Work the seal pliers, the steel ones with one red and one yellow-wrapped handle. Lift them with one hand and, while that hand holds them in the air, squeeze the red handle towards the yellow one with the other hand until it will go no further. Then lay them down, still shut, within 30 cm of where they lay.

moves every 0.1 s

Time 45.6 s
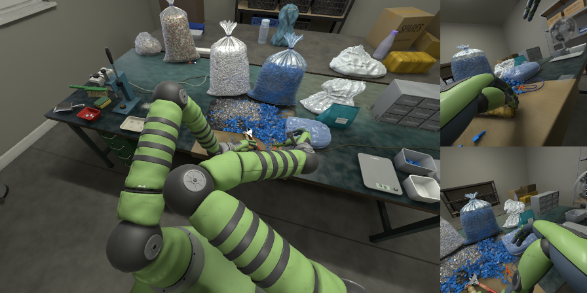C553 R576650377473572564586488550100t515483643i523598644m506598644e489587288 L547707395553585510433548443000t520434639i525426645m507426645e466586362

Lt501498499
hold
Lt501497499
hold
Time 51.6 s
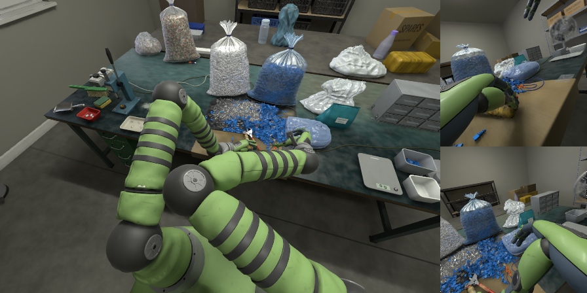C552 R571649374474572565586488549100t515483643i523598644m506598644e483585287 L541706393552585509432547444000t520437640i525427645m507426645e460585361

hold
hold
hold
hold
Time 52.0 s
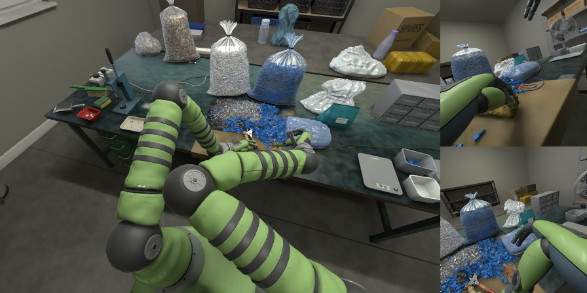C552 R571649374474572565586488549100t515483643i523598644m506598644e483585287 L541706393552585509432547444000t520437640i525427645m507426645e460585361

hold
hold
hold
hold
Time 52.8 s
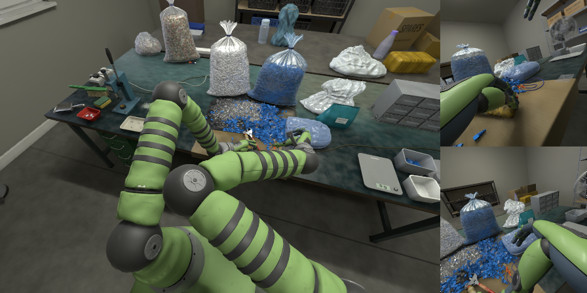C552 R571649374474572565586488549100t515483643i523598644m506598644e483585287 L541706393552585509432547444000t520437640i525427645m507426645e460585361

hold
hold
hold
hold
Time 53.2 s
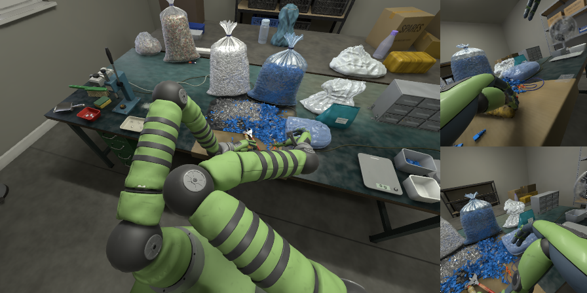C552 R571649374474572565586488549100t515483643i523598644m506598644e483585287 L541706393552585509432547444000t520437640i525427645m507426645e460585361

hold
hold
hold
hold
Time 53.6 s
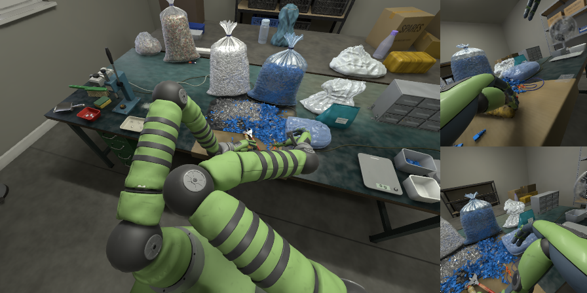C552 R571649374474572565586488549100t515483643i523598644m506598644e483585287 L541706393552585509432547444000t520437640i525427645m507426645e460585361

hold
hold
hold
hold
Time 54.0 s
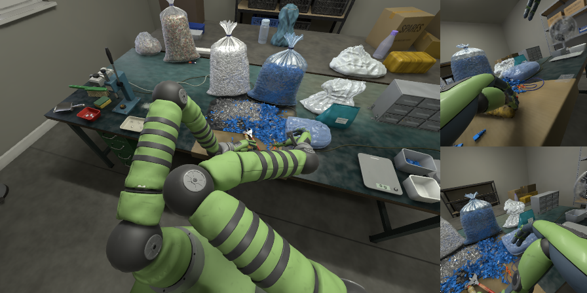C552 R571649374474572565586488549100t515483643i523598644m506598644e483585287 L541706393552585509432547444000t520437640i525427645m507426645e460585361

hold
hold
hold
hold
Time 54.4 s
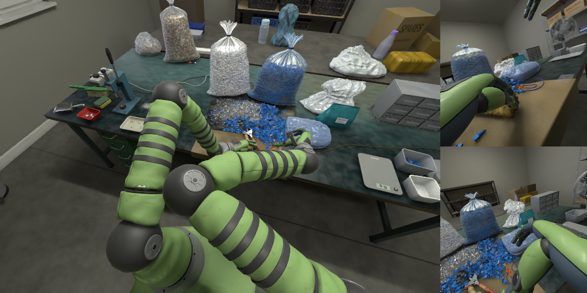C552 R571649374474572565586488549100t515483643i523598644m506598644e483585287 L541706393552585509432547444000t520437640i525427645m507426645e460585361

hold
hold
hold
hold
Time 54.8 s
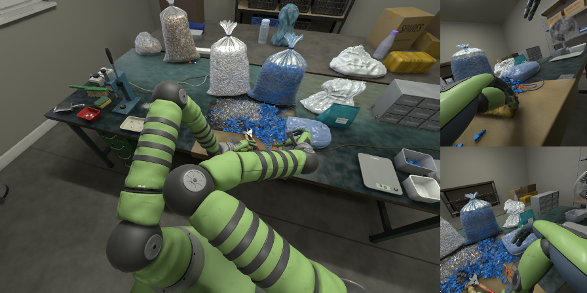C552 R571649374474572565586488549100t515483643i523598644m506598644e483585287 L541706393552585509432547444000t520437640i525427645m507426645e460585361

hold
hold
hold
hold
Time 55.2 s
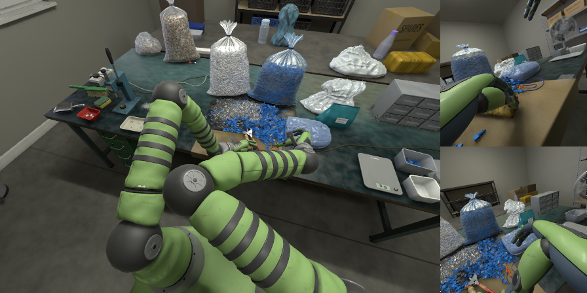C552 R571649374474572565586488549100t515483643i523598644m506598644e483585287 L541706393552585509432547444000t520437640i525427645m507426645e460585361

hold
hold
hold
hold
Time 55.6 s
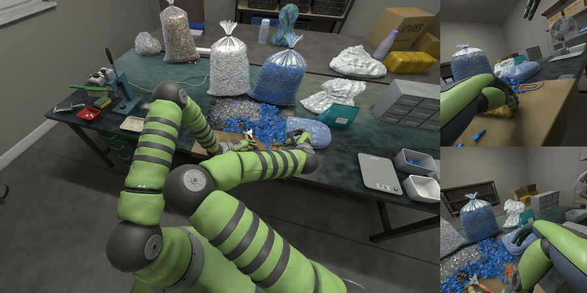C552 R571649374474572565586488549100t515483643i523598644m506598644e483585287 L541706393552585509432547444000t520437640i525427645m507426645e460585361

hold
L501491500
L500483502
L498473507500503502500
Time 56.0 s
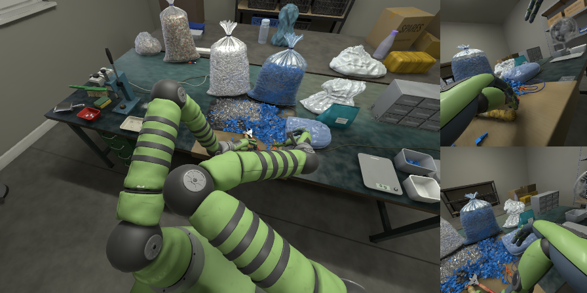C552 R571649374474572565586488549100t515483643i523598644m506598644e483585286 L541703393552585509432547444000t520437640i525427645m507426645e460583361

L495471511499506505500e492474490
L494472516499511508500e490476491
L493478519498514510500e491482493
L493485520498516512500
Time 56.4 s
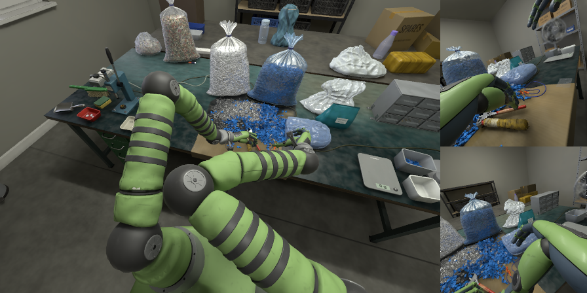C553 R576650376473571564586488549100t515483643i523598644m506598644e489587288 L544696400545589501422540452000t520437640i525427645m507426645e462576359

L493489521498517513500
L493492520498517513500
L493493520498517513500
L493495520498517513500
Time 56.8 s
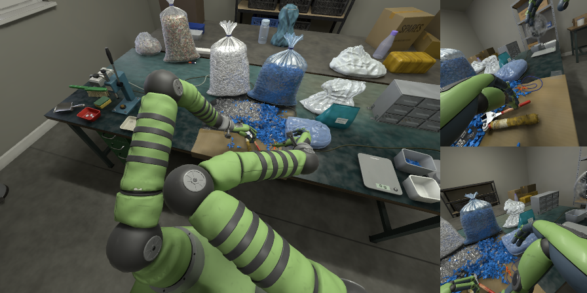C552 R571649374474572565586488549100t515483643i523598644m506598644e483586287 L536693404533594493410529466000t520437640i525427645m507426645e459574357

L492497520498517514500
L491498521498516513500
L492499520498514512500
L494499514498509508500
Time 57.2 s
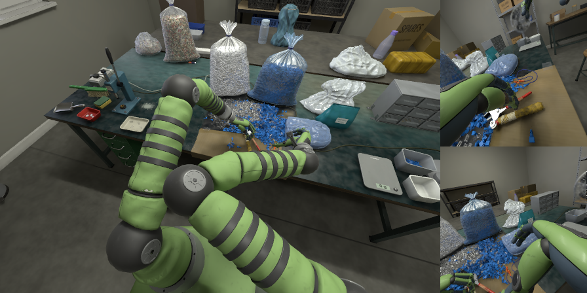C552 R571649374474572565586488549100t515483643i523598644m506598644e483586287 L532693411517597486402514483000t520437640i525427645m507426645e470577356

hold
hold
hold
hold
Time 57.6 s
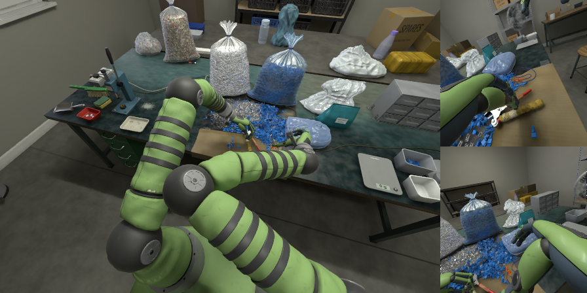C552 R571649374474572565586488549100t515483643i523598644m506598644e483586286 L531693413513598484401511487000t520437640i525427645m507426645e473579356

hold
Lt497517505i498489500m499490500
hold
Lt497517505i498489500m500490500
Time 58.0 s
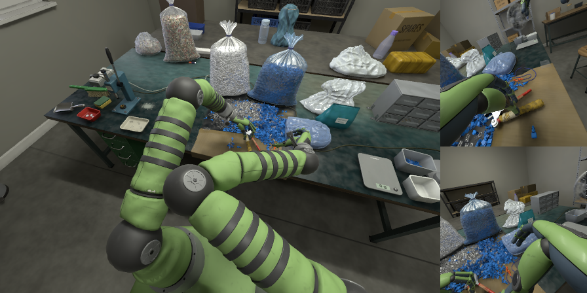C552 R571649374474572565586488549100t515483643i523598644m506598644e483586286 L531693413513598484401511487018t517451644i523418645m506417645e473579356

Lt498511502i500490499m500490499
Li500491499
hold
hold
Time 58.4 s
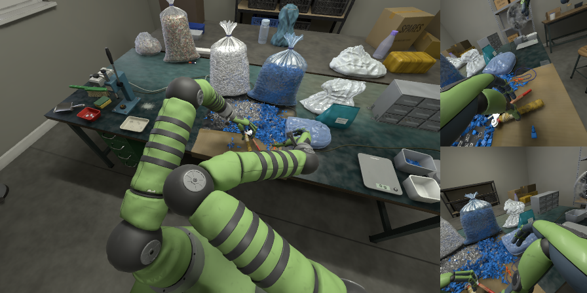C552 R571649374474572565586488549100t515483643i523598644m506598644e483586286 L531693413513598484401511487035t516458646i523409644m506409644e473579356

hold
hold
hold
hold
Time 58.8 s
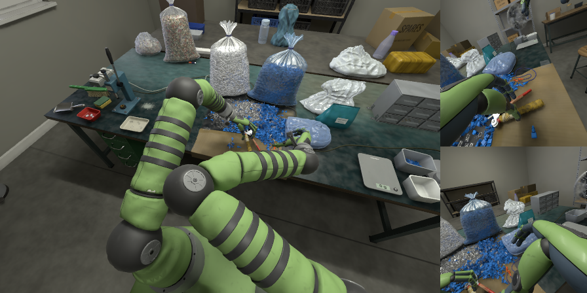C552 R571649374474572565586488549100t515483643i523598644m506598644e483586286 L531693413513598484401511487036t516459646i523408644m506408644e473579356

hold
hold
hold
hold
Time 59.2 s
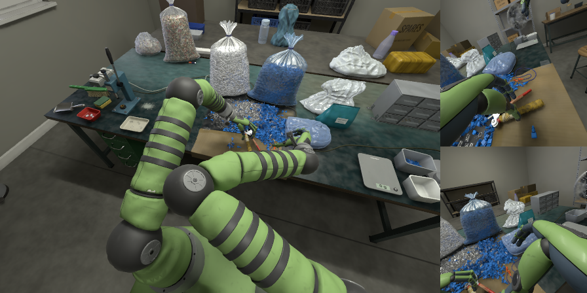C552 R571649374474572565586488549100t515483643i523598644m506598644e483586286 L531693413513598484401511487036t516459646i523408644m506408644e473579356

hold
hold
hold
hold
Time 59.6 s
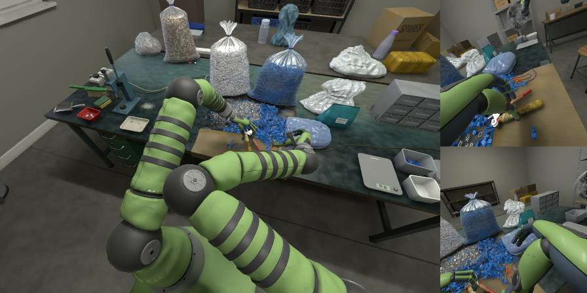C552 R571649374474572565586488549100t515483643i523598644m506598644e483586286 L531693413513598484401511487036t516459646i523408644m506408644e473579356

hold
hold
hold
hold
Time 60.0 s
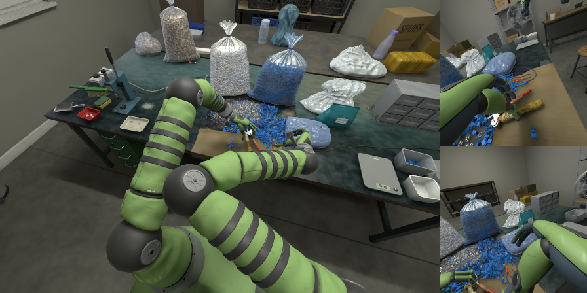C552 R571649374474572565586488549100t515483643i523598644m506598644e483586286 L531693413513598484401511487036t516459646i523408644m506408644e473579356

hold
hold
hold
hold
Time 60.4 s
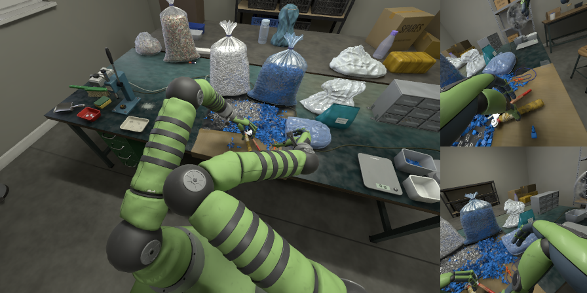C552 R571649374474572565586488549100t515483643i523598644m506598644e483586286 L531693413513598484401511487036t516459646i523408644m506408644e473579356

hold
hold
hold
hold
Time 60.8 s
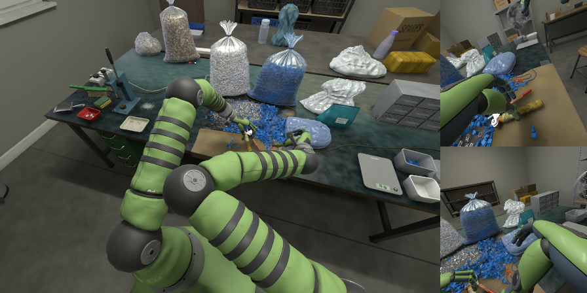C552 R571649374474572565586488549100t515483643i523598644m506598644e483586286 L531693413513598484401511487036t516459646i523408644m506408644e473579356

hold
hold
hold
hold
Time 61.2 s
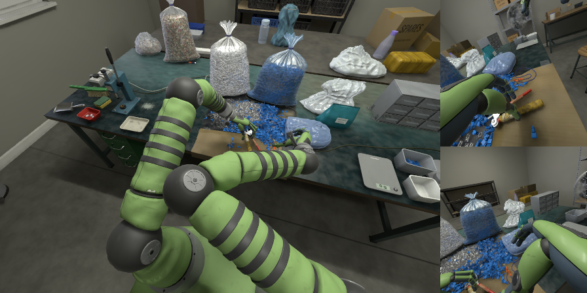C552 R571649374474572565586488549100t515483643i523598644m506598644e483586286 L531693413513598484401511487036t516459646i523408644m506408644e473579356

hold
L501508497
L503518496
L504526495500501500500
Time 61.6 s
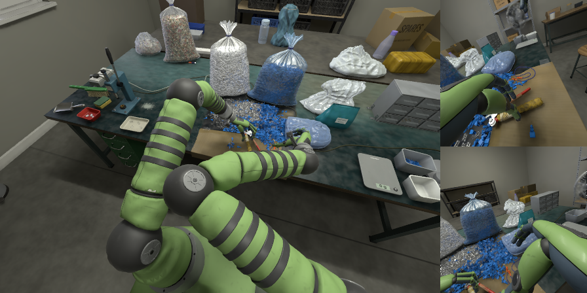C552 R571649374474572565586488549100t515483643i523598644m506598644e483586287 L532696413513598484401511487036t516459646i523408644m506408644e473580357

L504526496
L503522496
L503517496
L502510497
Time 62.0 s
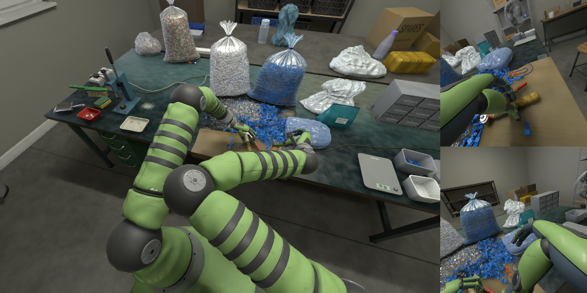C552 R571649374474572565586488549100t515483643i523598644m506598644e483586286 L533703412513598484401511488036t516459646i523408644m506408644e475586359

hold
hold
hold
hold
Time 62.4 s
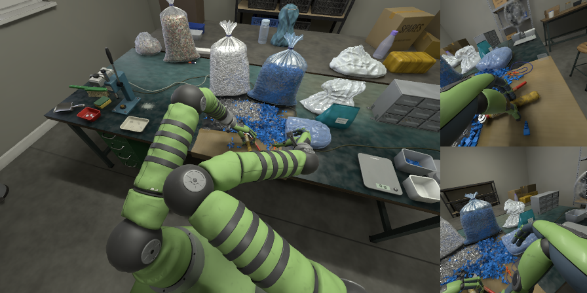C552 R571649374474572565586488549100t515483643i523598644m506598644e483586286 L533705411513598484401511488036t516459646i523408644m506408644e475587359

hold
hold
hold
hold
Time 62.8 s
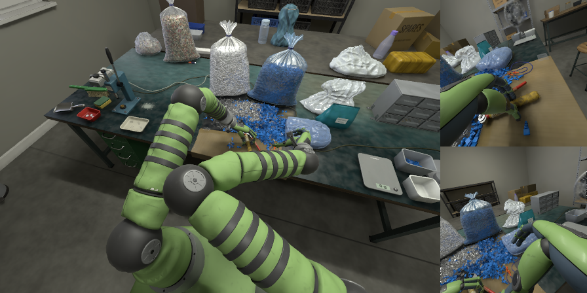C552 R571649374474572565586488549100t515483643i523598644m506598644e483586286 L533705411513598484401511488036t516459646i523408644m506408644e475587359

hold
hold
hold
hold
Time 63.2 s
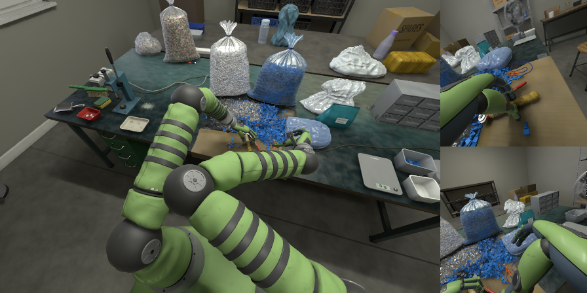C552 R571649374474572565586488549100t515483643i523598644m506598644e483586286 L533705411513598484401511488036t516459646i523408644m506408644e475587359

hold
hold
hold
hold
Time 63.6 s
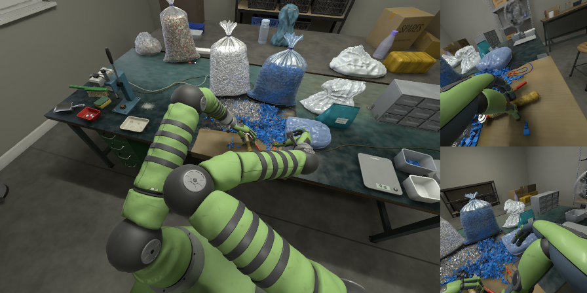C552 R571649374474572565586488549100t515483643i523598644m506598644e483586286 L533705411513598484401511488036t516459646i523408644m506408644e475587359

hold
hold
hold
hold
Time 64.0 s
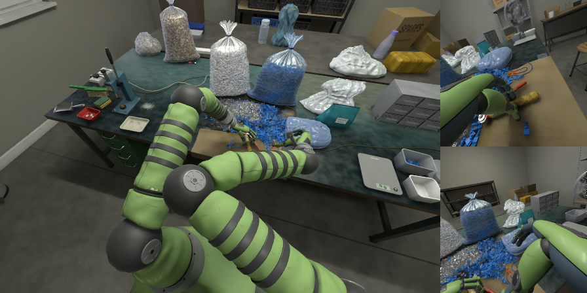C552 R571649374474572565586488549100t515483643i523598644m506598644e483586286 L533705411513598484401511488036t516459646i523408644m506408644e475587359

hold
hold
hold
hold
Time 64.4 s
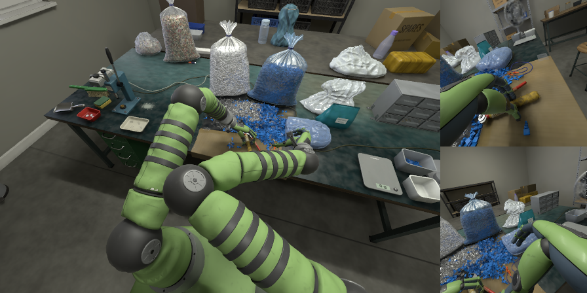C552 R571649374474572565586488549100t515483643i523598644m506598644e483586286 L533705411513598484401511488036t516459646i523408644m506408644e475587359

hold
hold
Lt500497500i500503500m500503500
Lt505473494i501513500m501511500
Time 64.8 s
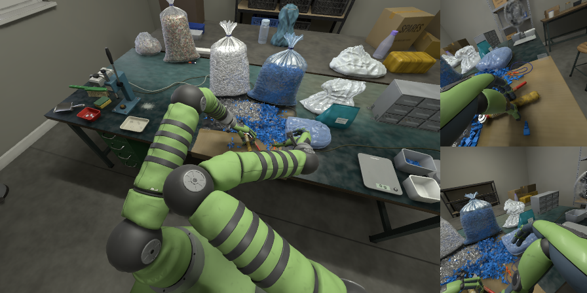C552 R571649374474572565586488549100t515483643i523598644m506598644e483586286 L533705411513598484401511488035t516458646i523409644m506409644e475587359

hold
Lt504479494i501512500m500510500
Lt503478492i501513499m500511500
Lt504474490
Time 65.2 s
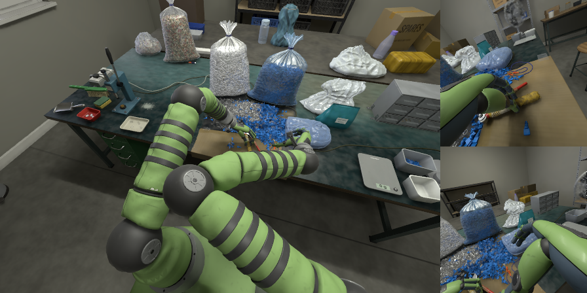C552 R571649374474572565586488549100t515483643i523598644m506598644e483586286 L533704411513598484401511488013t519443643i525415644m507416645e475587359

Lt503473490
Lt503474490
Lt502476490
L501500498t501477491i499515499m499511498
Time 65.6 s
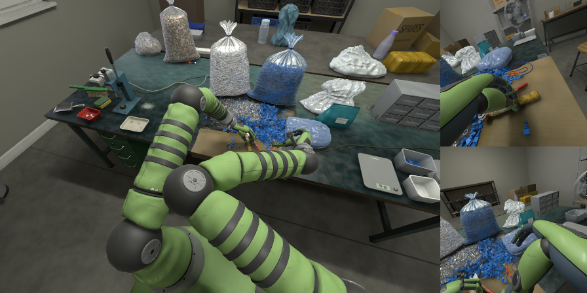C552 R571649374474572565586488549100t515483643i523598644m506598644e483586286 L533704411513598484401511488012t520441643i526414645m507415646e475587359

hold
hold
hold
hold
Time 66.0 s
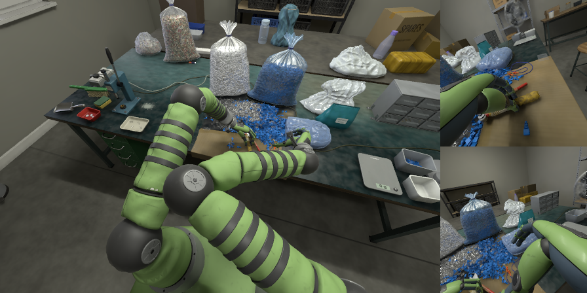C552 R571649374474572565586488549100t515483643i523598644m506598644e483586287 L533704411513598484401511487012t519441643i525414645m506415646e474586359

Le495503502
Le491504504
Le486504505
R500501500t500498500i500502500m500502500 L500498499
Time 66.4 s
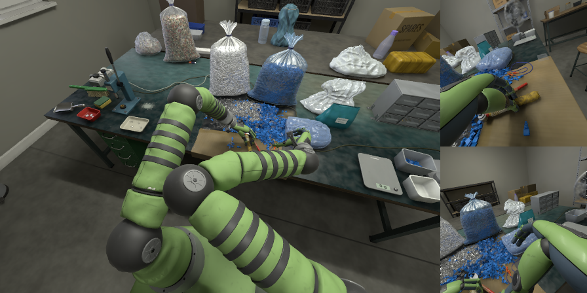C552 R571649374474571565586488549100t515483643i523598644m506598644e483585286 L533704411513598484401511488012t519441643i525414645m506415646e472587360

R499506503500499500500 L500492499
R498511507500498500500t500499500 L501485499501499500500
R497515510499496500500 L501474498501496499500
R496517511499495500500 L501466496501493496500
